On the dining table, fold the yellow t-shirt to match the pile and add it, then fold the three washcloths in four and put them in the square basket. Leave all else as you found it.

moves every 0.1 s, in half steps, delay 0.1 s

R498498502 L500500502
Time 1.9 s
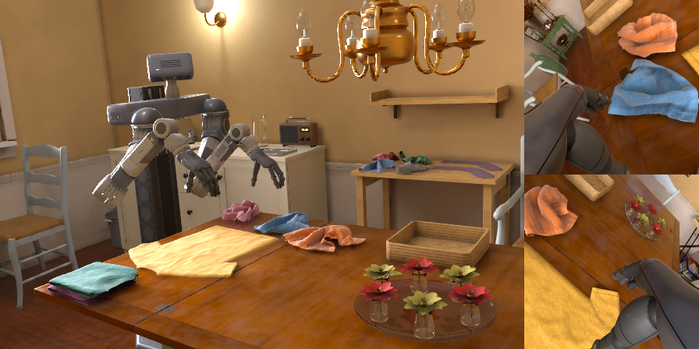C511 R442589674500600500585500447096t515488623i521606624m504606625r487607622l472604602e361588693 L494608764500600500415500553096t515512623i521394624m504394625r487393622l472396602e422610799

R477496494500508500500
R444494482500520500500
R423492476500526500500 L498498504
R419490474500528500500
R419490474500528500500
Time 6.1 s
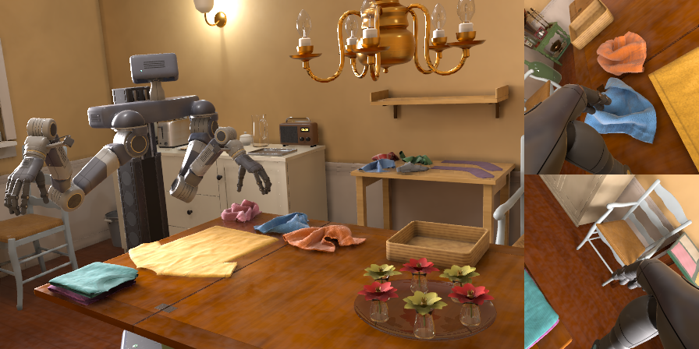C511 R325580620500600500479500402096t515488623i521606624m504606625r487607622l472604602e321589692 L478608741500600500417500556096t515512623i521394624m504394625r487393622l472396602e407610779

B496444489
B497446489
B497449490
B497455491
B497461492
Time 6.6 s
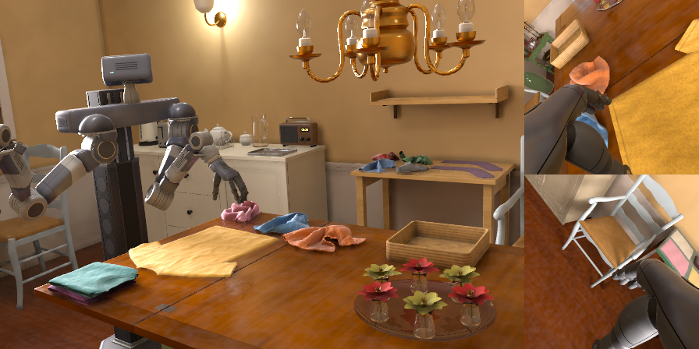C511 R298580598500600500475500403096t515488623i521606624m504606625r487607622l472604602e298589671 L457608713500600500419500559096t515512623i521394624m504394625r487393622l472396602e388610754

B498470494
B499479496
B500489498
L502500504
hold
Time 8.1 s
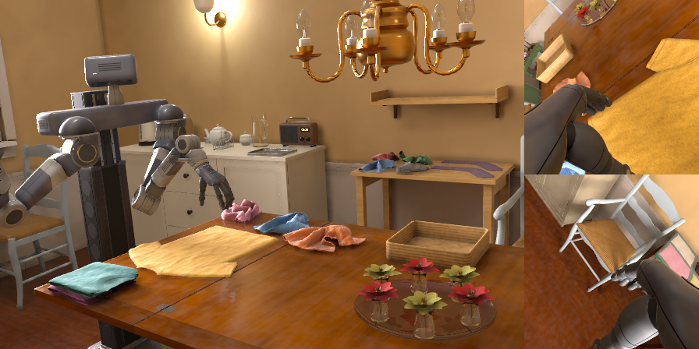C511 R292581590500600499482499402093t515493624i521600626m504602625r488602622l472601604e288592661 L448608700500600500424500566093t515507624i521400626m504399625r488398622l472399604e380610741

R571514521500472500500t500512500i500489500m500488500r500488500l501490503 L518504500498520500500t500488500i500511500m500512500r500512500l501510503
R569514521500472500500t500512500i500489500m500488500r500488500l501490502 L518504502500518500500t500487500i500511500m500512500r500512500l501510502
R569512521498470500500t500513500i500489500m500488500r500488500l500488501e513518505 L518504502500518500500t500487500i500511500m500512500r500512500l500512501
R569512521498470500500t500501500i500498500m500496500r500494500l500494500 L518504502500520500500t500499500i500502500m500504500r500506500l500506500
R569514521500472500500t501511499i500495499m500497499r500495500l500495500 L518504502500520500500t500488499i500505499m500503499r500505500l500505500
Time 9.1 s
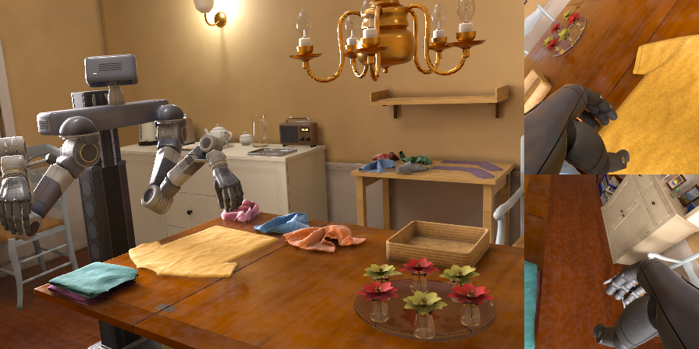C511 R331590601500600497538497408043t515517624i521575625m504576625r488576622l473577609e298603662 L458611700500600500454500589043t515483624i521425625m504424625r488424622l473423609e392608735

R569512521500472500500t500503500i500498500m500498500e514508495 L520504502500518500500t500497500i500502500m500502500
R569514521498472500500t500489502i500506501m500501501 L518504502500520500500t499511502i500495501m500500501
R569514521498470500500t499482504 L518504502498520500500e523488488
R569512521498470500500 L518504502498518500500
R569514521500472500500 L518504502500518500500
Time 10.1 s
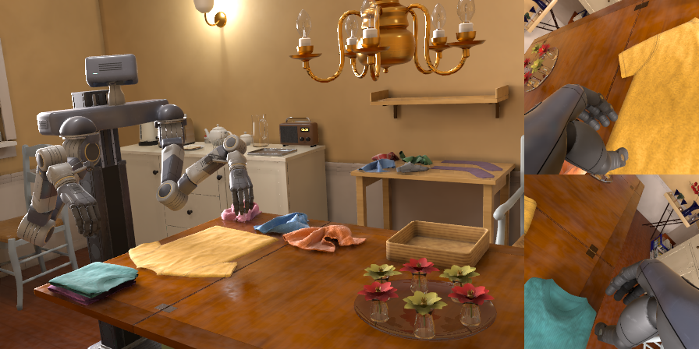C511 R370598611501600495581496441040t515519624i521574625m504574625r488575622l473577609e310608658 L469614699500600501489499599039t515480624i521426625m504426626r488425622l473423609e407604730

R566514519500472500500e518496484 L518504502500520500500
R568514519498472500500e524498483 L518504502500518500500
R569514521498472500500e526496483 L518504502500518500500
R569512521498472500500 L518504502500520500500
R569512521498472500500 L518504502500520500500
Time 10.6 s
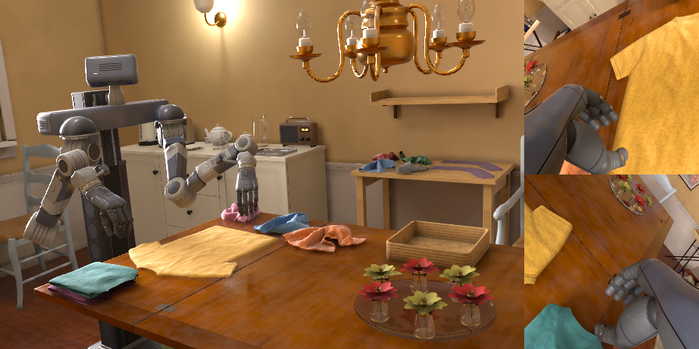C511 R389603616502600494594496466040t515519624i521574625m504574625r488575622l473577609e317607653 L474615699500600500508500600039t515480624i521426625m504426626r488425622l473423609e416602729

R569514521498472498500 L518504502498518500500
R569514521498472498500 L518504502498518500500
R569512521498470500500 L518504502500520500500
R569512521498470500500 L520504502500520500500e525478491
R569514521500472500500 L520504500500518500500e516460476
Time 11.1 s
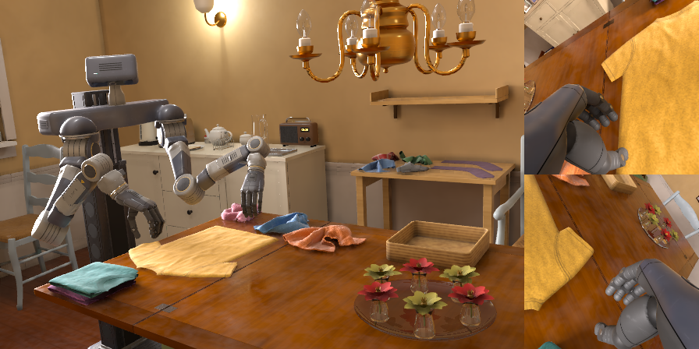C511 R408607621503600494600497493040t515519624i521574625m504574625r488575622l473577609e326604648 L479616699499600500527500596039t515480624i521426625m504426626r488425622l473423609e424599729

R567514521500472500500 L518502500500518500500e513456474
R566512519498472498500 L516502500500520498500e518460482
R569514521498472498500 L518504502500520498500e521468490
R569514521498472500500 L518504502500518500500e526472495
R569514521498472500500 L518504502500518500500e528476499
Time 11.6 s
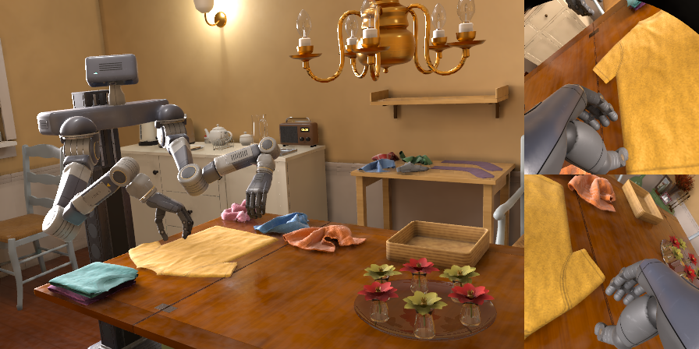C511 R427611626504600494598497521040t515519624i521574625m504574625r488575622l473577609e338600643 L485618698500600500544500590039t515480624i521426625m504426626r488425622l473423609e429589724

R568512519498472498500 L518504502498520500500e530478503
R569512521498470498500 L518504502498520500500e533482507
R569512521498470500500 L518504502500518500500
R567514521500472500500 L518502502500518500500
R562518518500474498500 L516508502500518500500
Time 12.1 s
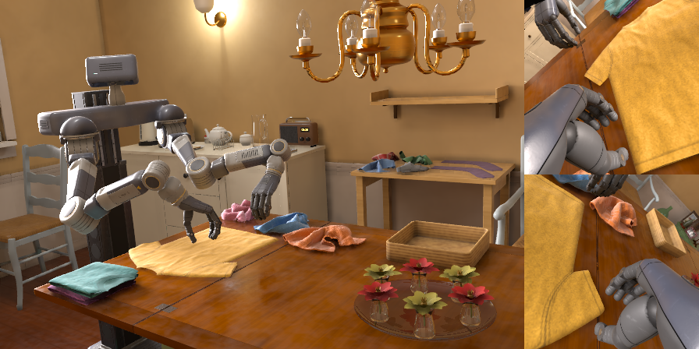C511 R447615632505600494588498547040t515519624i521574625m504574625r488575622l473577609e354593640 L490619698499600500560500580039t515480624i521426625m504426626r488425622l473423609e437584725

R543540508498484498500 L508530501
R520564498 L502554502500504498500
R507576493 L498564502
R505572493e505514512 L498560502
R504544498 L498538502
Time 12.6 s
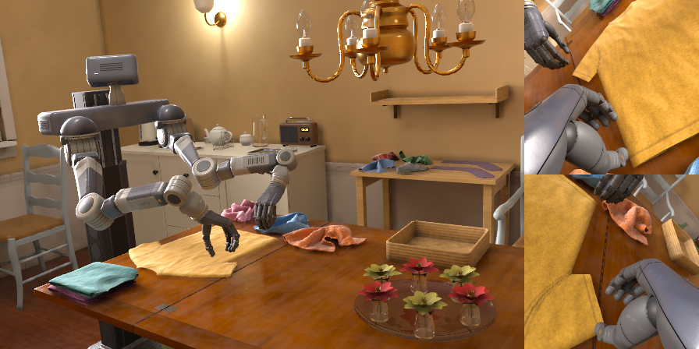C511 R457629633507600494581498558040t515519624i521574625m504575625r488575622l473577609e364593643 L493630698500600500567500574039t515480624i521426625m504426626r488425622l473423609e440586729

R500512500 L498512502
R498498502500500500500
hold
R498498502
hold
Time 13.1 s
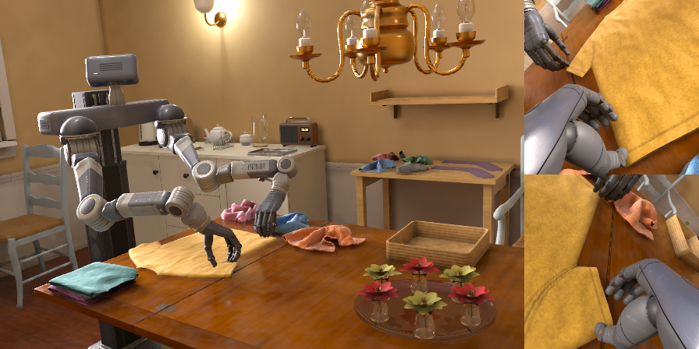C511 R458635632507600495581498558040t515519624i521574625m504575625r488575622l473577609e364594644 L493635698500600500567500575039t515480624i521426625m504426626r488425622l473423609e440588730

hold
R498498500
L498496502
hold
L498498502
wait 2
R498508500 L498508502
R498518498 L496518500
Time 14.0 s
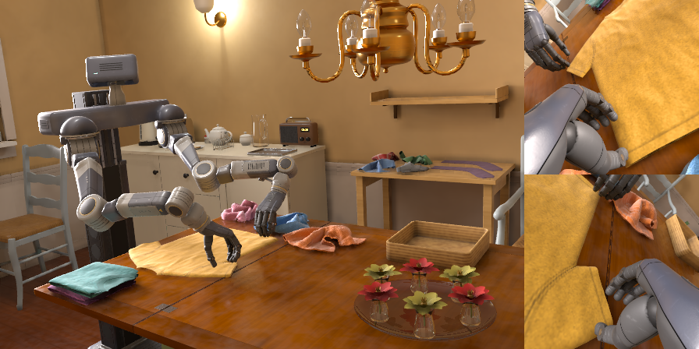C511 R458635632507600495581498558040t515519624i521574625m504575625r488575622l473577609e364594644 L493635698500600500567500575039t515480624i521426625m504426626r488425622l473423609e440588730

R498522498 L496522500
R500520498 L496520498
R500514500 L496514500
R498506502 L498508502
R498504502 L500506502
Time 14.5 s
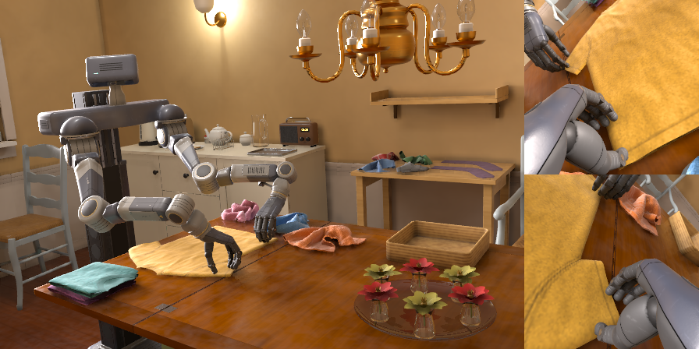C511 R458640631506600495581498558040t515519624i521574625m504575625r488575622l473577609e364595645 L492640698500600500567500574039t515480624i521426625m504426626r488425622l473423609e439590731

R498504502 L498504502
R498504502 L498504502
R498504502 L498504502
L498502502
hold
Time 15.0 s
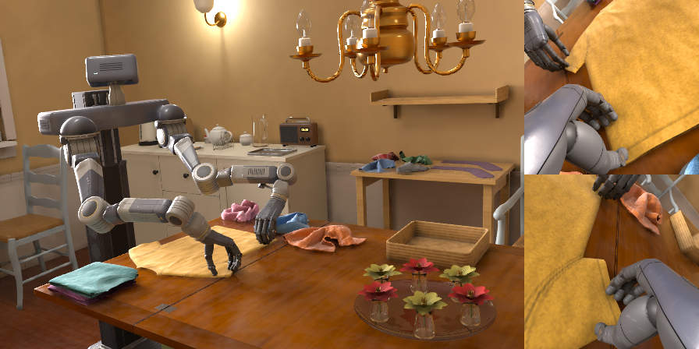C511 R458641631507600495581498558040t515519624i521574625m504575625r488575622l473577609e364596645 L492641698500600500567500575039t515480624i521426625m504426626r488425622l473423609e440591732

hold
Li500499500m500499499
hold
R498500500 L498500502
R498502500 L498502502
hold
R500504502 L498504502
Rt500499500
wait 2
R500502502t500505500i500498500m500499500r500494500l500494500 L498502500t501495499i500502500r500506500l500505500
R500502504t501517497i500492499m500496499 L498502498t502482496i500509498m500504499
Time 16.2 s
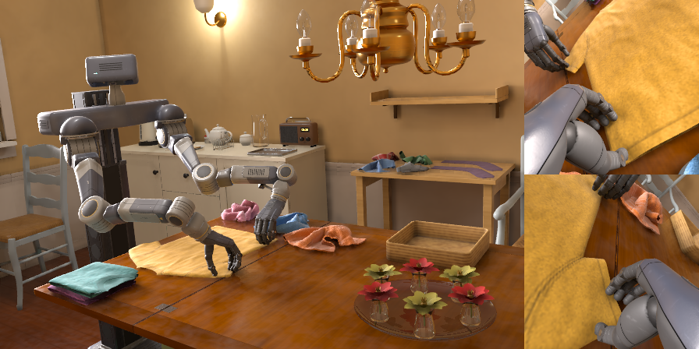C511 R458642631506600494581498558040t515519624i521574625m504574625r488575622l473577609e365596646 L492642698500600500567500575040t515480624i521426625m504425625r488425622l473423609e440591732

R502502504t503532490i500484496m500492498 L496502496t503467489i500517496m500508498
R503502506t505543480i499476492m500487496r500497500l500497500 L496500498t505459482i499523493m500512497r500502500l500502500
R502500504t504531484i499480493m500488496r500496500l500496500 L496500500i499519494m500511497r500503500l500504500
R502496504t502514494i499487497m500492499r500494500l500494500 L496498498t502483492m500509498r500505500l500506500
R502496504t501508498i500488497r500495500l500495500 L496498498t502490496i500514496m500506500r500506500l500507500
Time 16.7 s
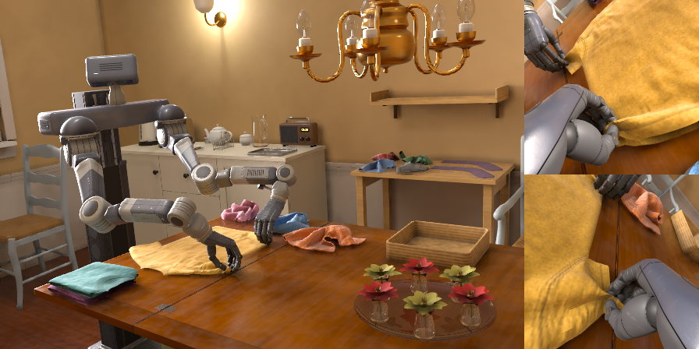C511 R459642632506600495581498558000t517550615i520562623m504563622r488567622l473569609e365596646 L491642697500600500567500575000t517450615i520438623m504436622r488432622l473430609e439591731

R502498504t501506499i500488497r500495500l500495500 L496498498t501493498i500513497r500506500
R502500504t500503500i500489497m500496500r500495500l500495500 L496500498t501495499i500512497r500505500l500504500
R502500504t500499501i500491498m500497500 L496500498t500497500i500511497r500504500l500504500
R502500504t499498502i500492498r500496500l500497500 L496500498t500498500i500510497m500504499r500503500
R502500504t500501500i500491497m500497499l500498500 Lt500494498i500512496m500505499l500503500
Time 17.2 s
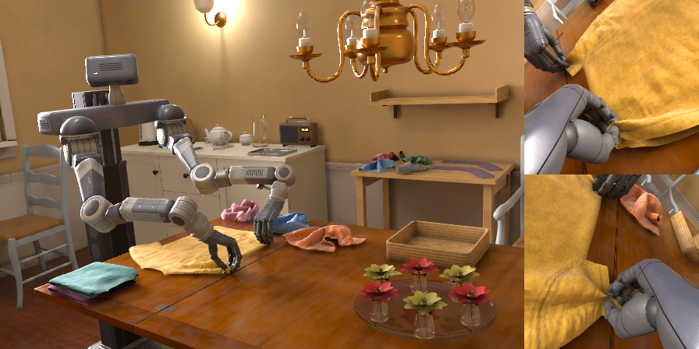C511 R460642632507600495581498558000t517548618i521561625m504560624r488559622l472561609e366596646 L491642696500600500567500575000t517451618i520439625m504438624r488440622l472438609e438591731

R503500506t502516492i499484494m501494498l500498500 L496502498t502482490i500519492m501508497r500502500
R503500506t504527483i499478490m501491496r500499500 L496500496t503476485i499523490m501510496
R503500506t504528483m501491496r500499500l500499500 L494500497t503476485m501510496l500501500
R502500504l500499500 Lt503477486m500509497r500501500l500501500
R502498504t507528483i503476490m500491497r500498500l500498500 L496500500t503478486i491520491m500509497r500502500l500502500
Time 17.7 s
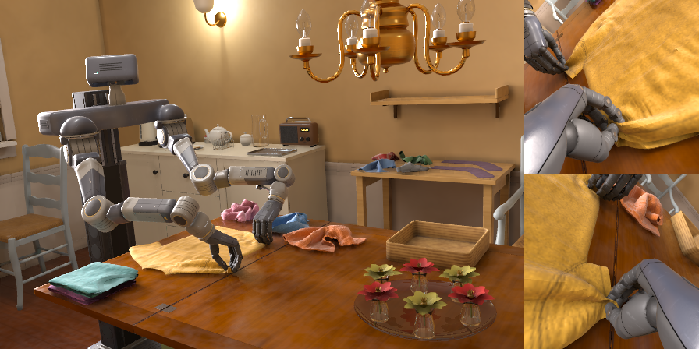C511 R461642633507600495581498558000t514548619i516560624m504557623r488557622l472559609e367595646 L490642695500600500567500574000t518447616i530443624m504442623r488443622l472441609e438591731

Rt507528482 L496500500t503478486i490519492r500503500l500502500
Rt506528482i501475489m500490496r500498500l500498500 L498500500t504478486i490520492m501510496r500503500l500503500
Rt505528482i497475489m501489495r500498500l500498500 Lt504477486i490520491m501511496r500503500
Rr500498500 Lt505477485i492522490l500502500
Li498527487l500502500
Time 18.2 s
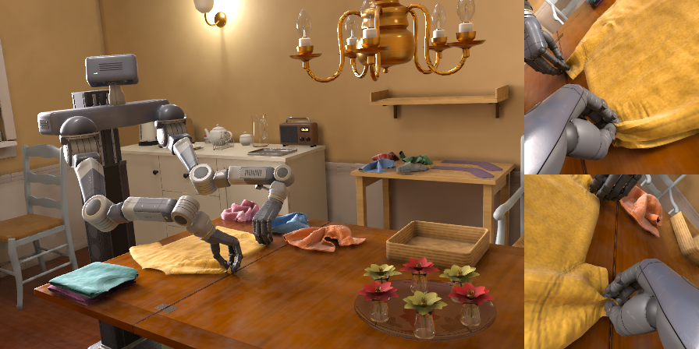C511 R461642633507600495581498558000t515550619i522559625m504557624r488554622l472556609e367595646 L489641695500600500567500574000t514445617i522440626m503442625r488446622l472444609e437591730

Rt506528481i499474488m501488495r500498500l500499500 Lt506477485m502513494r500501500
hold
Rl500499500
Rt506529481 Li497528487
hold
Lt506477484r500501500
Rm500487494l500499500 Lm501514494
R498500502
R498490502498500498500 L496498502498500498500l501501500e495496494
R496480504496500496500i498473488r500499500 L496494504496500496500
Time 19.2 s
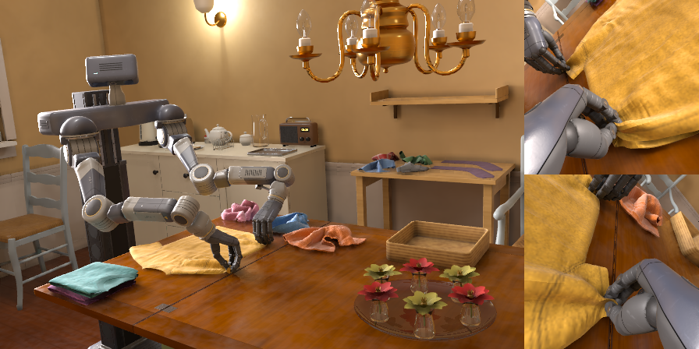C511 R461641633507600494581498558000t515550619i521559626m504557625r488552622l472553609e367595646 L490641695500600500567500575000t515445617i524440626m503442625r488449622l472446609e437591730

R495472507495500494500t506530480 L496488504495500494500m501514493
R493468507495500494500i498473487 L494484505495500492500t505476484
R491466509495500494500m501487494l501499500 L493484507493500493500
R487466511495500494500r500499500 L493484509493500493500i495529487
R484466516495500494500 L493484507493500493500r500501500
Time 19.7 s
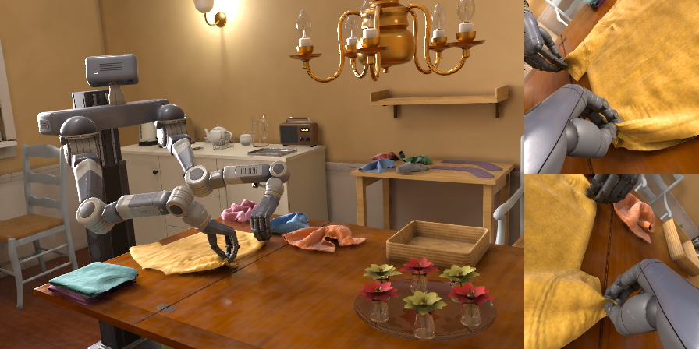C511 R460634635512599490581496558000t515549620i522558626m505556625r488551622l472553609e363597645 L489638696506600495567500575000t515445617i524440626m502442625r488449622l473447609e433592729

R482466518493500495500t506531479 L491484509493500493500t506476483
R478466520493500495500e473506495 L489484511493500493500m502514493l500501500
R474466523495500492500e469508495 L489484511493500493500t506475483
R471466527495500492500m500486493 L487484511493500493500
R467468532493500493500 L485484514493500491500i496530486
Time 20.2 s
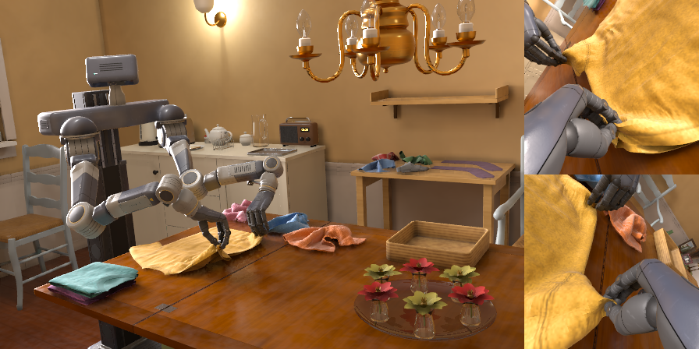C511 R454624639518597485581494558000t515550620i522558626m505557625r488550622l473552609e355599645 L486634698513598488566500575000t515445618i523440627m502443625r488450622l473448609e427595728

R463472534493500493500 L484486516491500491500
R461474534493500495500 L482486518491500491500
R460478536493500495500 L482488518491500491500
R458480541493500493500 L482490518493500491500
R456484543493500493500 L480492520493500493500e474510503
